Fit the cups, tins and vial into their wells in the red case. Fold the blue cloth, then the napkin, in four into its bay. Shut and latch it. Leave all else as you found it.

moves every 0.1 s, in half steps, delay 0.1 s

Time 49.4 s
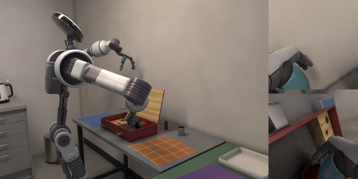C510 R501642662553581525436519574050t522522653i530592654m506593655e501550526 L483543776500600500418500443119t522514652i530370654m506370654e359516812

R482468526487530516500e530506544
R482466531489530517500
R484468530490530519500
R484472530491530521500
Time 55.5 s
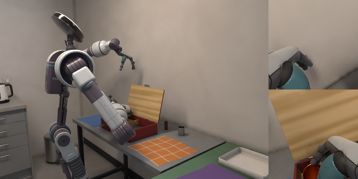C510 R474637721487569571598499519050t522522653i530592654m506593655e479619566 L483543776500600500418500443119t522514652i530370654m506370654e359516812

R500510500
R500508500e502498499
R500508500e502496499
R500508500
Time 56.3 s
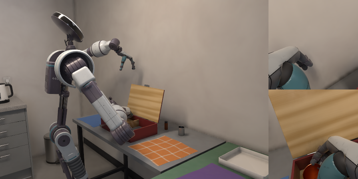C510 R474640721487569571598499519050t522522653i530592654m506593655e478619566 L483543776500600500418500443119t522514652i530370654m506370654e359516812

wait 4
Rt501524495i499485497m500491497
Rt500511499i499493499m500496499
Rt500499500i501500500m500500501
Ri500501500m500501500
Ri500501500
Rt501500500i500501500m500501499
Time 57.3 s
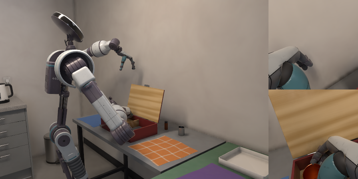C510 R474640721487569571598499519055t522519653i531594655m506595654e478619566 L483543776500600500418500443119t522514652i530370654m506370654e359516812

Rt500499500i500502500m500502500
Rt500495500i500506500m500506500
Rm500505500
Rt500498500i500503500m500503500
hold
R503486490500494500500t500501500i499500500
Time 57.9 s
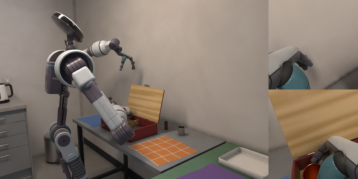C510 R474641721487569571598499519064t522515653i530599655m506600655e478619566 L483543776500600500418500443119t522514652i530370654m506370654e359516812

R506468476498486501500
R518456452496480500500
R533458430492478501500i500501500e558408422
R543462417490478502500t500499500m500501500e558390411
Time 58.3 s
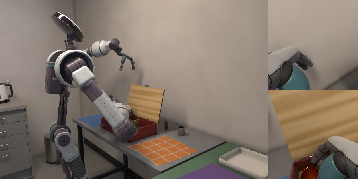C510 R475635716481570569596499527063t522516653i530599655m506600655e483612559 L483543777500600500418500443119t522514652i530370654m506370654e359516812

R550470412487480501500e545386410
R552476412487482501500t500497500i500503500m500503500e530388411
R555480413487484501500t500499500i500501500m500501500e522388417
R555484415485486501500t500497500i500503500m500503500e513392422
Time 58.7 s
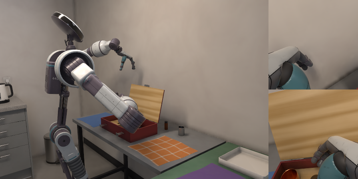C510 R485628698473576559592502540065t522515653i530601655m506601655e493589540 L483543776500600500418500443119t522514652i530370654m506370654e359516812

R558486416485486501500t500499500i500501500m500501500e503396428
R560488415487488499500t500497500i500503500m500503500e497400435
R562490414486488497500e490408440
R563490418486488497500i500502500m500502500
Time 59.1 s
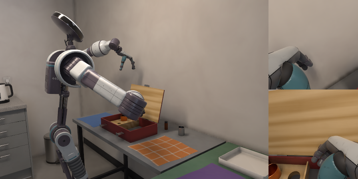C510 R497626679468581548587506548070t521513653i530603655m506603655e494567525 L483543776500600500418500443119t522514652i530370654m506370654e359516812

R567486423486488497500
R568488425485486495500t500499500
R571486428486486492500
R576486435486486490500
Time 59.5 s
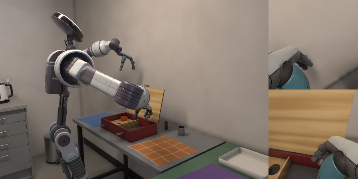C510 R510624661467587537583508556073t521511653i530605655m506605655e490551515 L483543776500600500418500443119t522514652i530370654m506370654e359516812

R580488442487486488500 L500500500
R587488452488486485500
R591490463487484483500
R597494478487482482500
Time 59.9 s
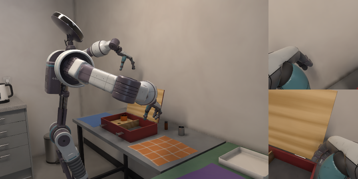C510 R528621648472593525577506563074t521511653i530605655m506605655e488544511 L483543776500600500418500443119t522514652i530370654m506370654e359516812

R600500492488482479500e530502529
R600504505488484479500e536510538
R599506512488484481500
R595514519488484481500
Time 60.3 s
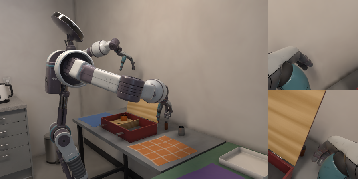C510 R550621645483598513569502572074t521511653i530605655m506605655e494545517 L483543776500600500418500443119t522514652i530370654m506370654e359516812

R594522522490484480500
R589530526490486480500
R585538527490488480500e537524559
R567542524492492484500
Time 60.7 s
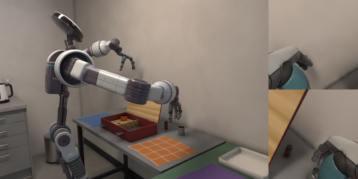C510 R573626650496600503559500581074t521511653i530605655m506605655e504552532 L483543776500600500418500443119t522514652i530370654m506370654e359516812

R542540516494496489500
R520528507
R505512502499500496500
hold
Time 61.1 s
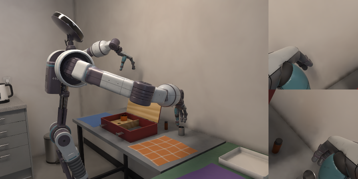C510 R582633653502600499556499583074t521511653i530605655m506605655e507555537 L483544777500600500418500443119t522514652i530370654m506370654e359516812

hold
hold
hold
R500520500
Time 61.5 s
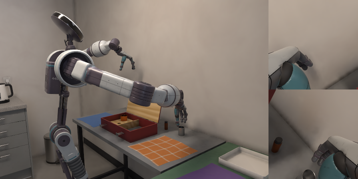C510 R582633652503600499556499583074t521511653i530605655m506605655e507555537 L483543776500600500418500443119t522514652i530370654m506370654e359516812

R500536500t500501500
R498546501i500499500m500499500
R501542502t500502500i500498500m500498500
R501540502t500504500m500499500
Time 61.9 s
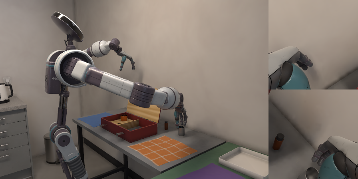C510 R582640653503600499556499583073t521511653i530604655m506605655e507559539 L483543776500600500418500443119t522514652i530370654m506370654e359516812

R500532500t500511500i500493500m500497500
R500516500t500501500i500499500m500499500
R500506500m500499500
hold
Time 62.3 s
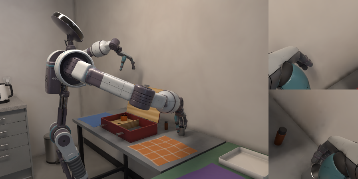C510 R582646653503600499556499583063t522518653i530600655m506602655e507561539 L483543776500600500418500443119t522514652i530370654m506370654e359516812

Rt500501500i500498500m500498500
Rt500506500i500493500m500495500
Rt500510500i500490500m500491500
Rt500511500i500489500m500490500
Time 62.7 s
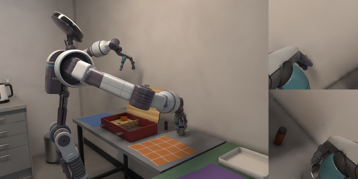C510 R582646653503600499556499583060t522518653i530597655m506599655e507561540 L483543776500600500418500443119t522514652i530370654m506370654e359516812

Rt500510500i500489500m500489500
Rt500509500i500489500m500489500
Rt500501500i500499500m500493500
Rt500507499i500496499m500499499
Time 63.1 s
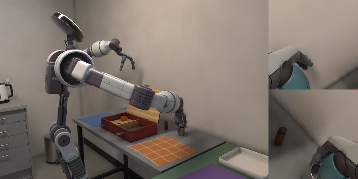C510 R582646653503600499556499583041t522526654i530586655m506588655e507561540 L483543776500600500418500443119t522514652i530370654m506370654e359516812

Rt501518495i500491497m500497497
Rt502526493i500485496m500494497
Rm500492497
Rt502524494i499483496m500489497
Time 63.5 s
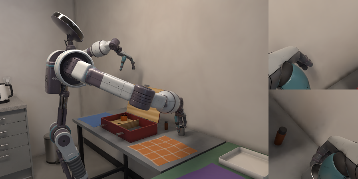C510 R582646653503600499556499583038t522529653i530586654m506589654e507561539 L483543776500600500418500443119t522514652i530370654m506370654e359516812

hold
hold
hold
R494476496
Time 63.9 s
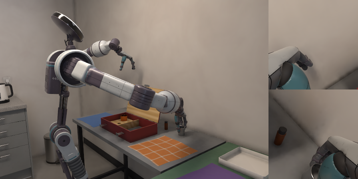C510 R582646653503600499556499583038t522529653i530585654m505588654e507561539 L483543776500600500418500443119t522514652i530370654m506370654e359516812

R483452494e495472476
R455440489e485464461
R424444486500498500500e474468448
R407450482e468470444
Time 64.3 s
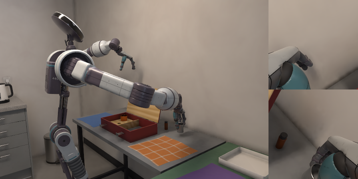C510 R575637651503600499556499583038t521529653i530585655m505588654e504555532 L483543776500600500418500443119t522514652i530370654m506370654e359515812

R400460480e466472444
R402462479e467472446
R402462479501498502500e466470451
R402464479501496502500
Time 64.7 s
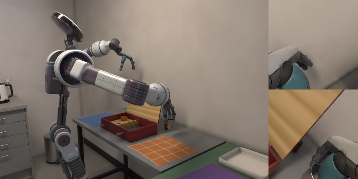C510 R557628648504600500556498583038t522529653i530585655m505588654e498550523 L483543776500600500418500443119t522514652i530370654m506370654e359516812

R404458483501492502500
R401466499499486503500
R401474521499482503500
R408486546499476503500
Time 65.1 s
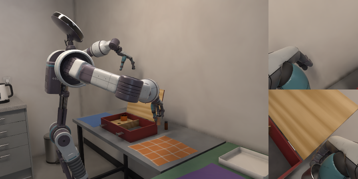C510 R532620645504600500549498587038t521529653i530585654m505588654e491544513 L483543776500600500418500443119t522514652i530370654m506370654e359516812

R417496564499472503500
R424502576499472503500
R428506581501472502500e544532560
R433510583500470500500
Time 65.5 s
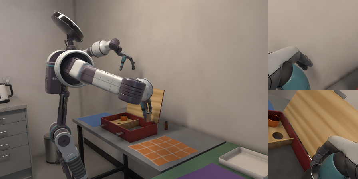C510 R515619659504600500531499595038t521529653i530585654m505588654e498551523 L483544776500600500418500443119t522514652i530370654m506370654e359516812

R436512584500470500500
R437516586501472502500
R441518587501472502500
R444520588500474500500e540536589
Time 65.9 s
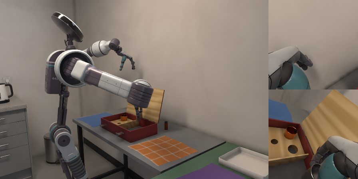C510 R502622675504600501512499599038t521529653i530585654m505588654e505558536 L483543776500600500418500443119t522514652i530370654m506370654e359516812

R443524586502474499500e536534593
R445530585503474501500
R451538581501476502500
R466536562500484500500
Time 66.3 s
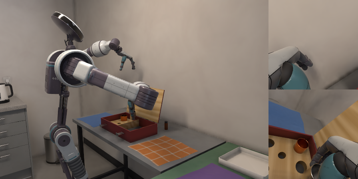C510 R489628697503600501490499599038t522529653i530585655m505588654e514568561 L483544776500600500418500443119t522514652i530370654m506370654e359516812

R479534540502490499500
R489520517
R497506503
hold
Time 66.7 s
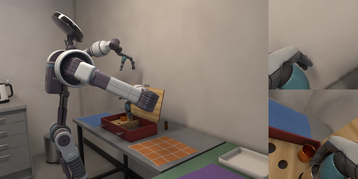C510 R485634704503600502484499599038t521529653i530585655m505588654e515572567 L483544777500600500418500443119t522514652i530370654m506370654e359516812

hold
hold
R501502502498500501500
R500506500
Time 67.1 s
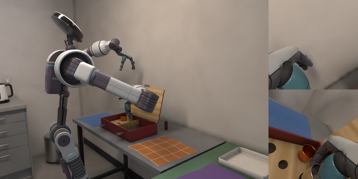C510 R485634704503600502484498599038t521529653i530585655m505588654e515572567 L483543776500600500418500443119t522514652i530370654m506370654e359516812

R500508500498500501500
R500508500498500501500
R500506500498500501500
R498506501496500500500
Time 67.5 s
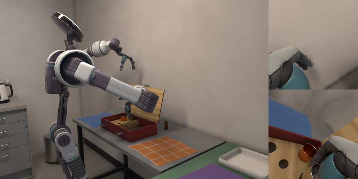C510 R485636704502600501484500599038t521529653i530585655m505588654e515573568 L483543776500600500418500443119t522514652i530370654m506370654e359516812

R500506500
R500504500500500500500
R500504500
R500504500
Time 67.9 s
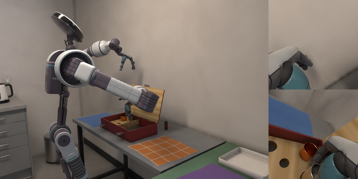C510 R485637704502600499484501599038t521529653i530585655m505588654e515573569 L483544777500600500418500443119t522514652i530370654m506370654e359516812

R500504500
R500504500
R500504500
hold
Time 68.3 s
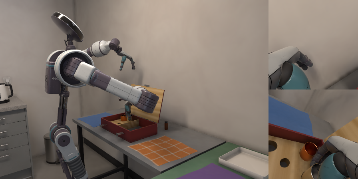C510 R485638704502600499484501599038t521529653i530585655m505588654e515574569 L483543776500600500418500443119t522514652i530370654m506370654e359516812

R499504498t501525494m502490498
hold
R500504500
R500504500
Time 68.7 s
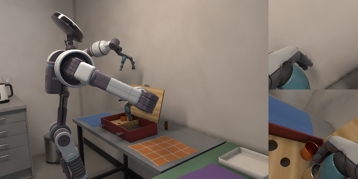C510 R485639704502600499484501599038t521528653i530585654m506588655e514574569 L483543776500600500418500443119t522514652i530370654m506370654e359516812

R500508500
R500508500
R500510500
R500510500
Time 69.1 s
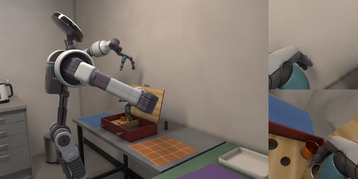C510 R485640704502600499484501599038t520528653i530584654m506588655e514575569 L483543776500600500418500443119t522514652i530370654m506370654e359516812

R500510500
R500510500
R500510500
R500510500e501498504
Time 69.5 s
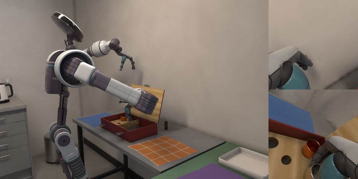C510 R485643704502600499484501599038t520528653i530584654m506588655e514576569 L483543776500600500418500443119t522514652i530370654m506370654e359516812

R500510500t503525494m500490497
R500508500
hold
R500500500
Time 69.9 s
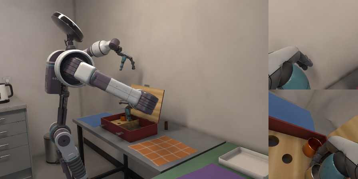C510 R485644704502600499484501599038t521528653i530584654m506588655e514576569 L483543776500600500418500443119t522514652i530370654m506370654e359516812

hold
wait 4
Rt504524494i499485496
Rt502512498i499493498m500495499
Rt499500500i501500500m500500501
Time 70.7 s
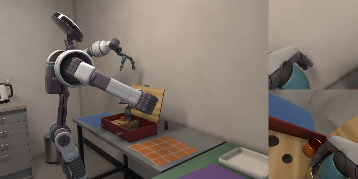C510 R485644704502600499484501599038t521528653i530584654m506588655e514576569 L483543776500600500418500443119t522514652i530370654m506370654e359516812

Rt499500500i500501500m500501500
Rt499500500
Rt500500499i500501500m500501500
Rt500499500i500501500m500502500
Rt500496500i500506500m500506500
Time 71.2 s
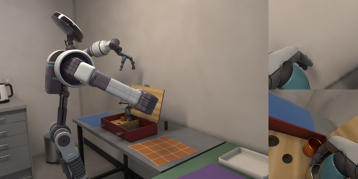C510 R485644704502600499484501599042t520526653i530586655m506590655e514576569 L483543776500600500418500443119t522514652i530370654m506370654e359516812

Rt501494500i500508500m500506499
Rt501496500m500503499
Rt501499500
Rm500499500
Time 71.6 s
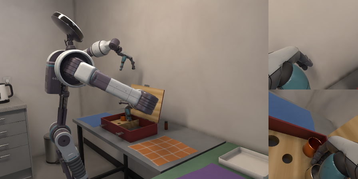C510 R485644704502600499484501599054t521521653i530593655m506595654e514576569 L483543776500600500418500443119t522514652i530370654m506370654e359516812

Rt500501500
R502484499
R506460498502500499500i499501500
R515436484504500500500
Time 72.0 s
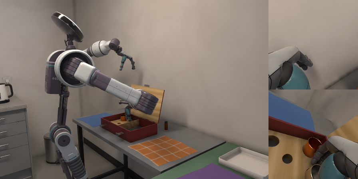C510 R485642704502600500484501599053t521521653i530594655m506595654e514574568 L483544776500600500418500443119t522514652i530370654m506370654e359516812

R526422462507498502500i499500500
R537424441507498502500i500499500
R544438425505498502500
R550454417503498503500
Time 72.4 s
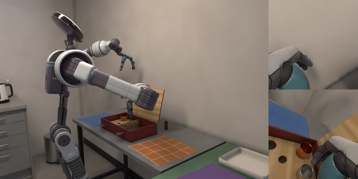C510 R491626695502600504483496598053t521521653i529594655m506595654e513563553 L483543776500600500418500443119t522514652i530370654m506370654e359516812

R555466413501498504500e471442408
R558476410500498504500e467446412
R559482409500498504500e462454418
R559492409500496506500e461464425
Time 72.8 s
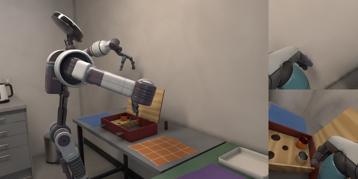C510 R503619676500600506481494598053t521521653i529594655m506595654e506552533 L483543776500600500418500443119t522514652i530370654m506370654e359516812

R562494410e460468434
R567498412500498504500e462472444
R571502415498498505500e468474455
R573506421497496503500
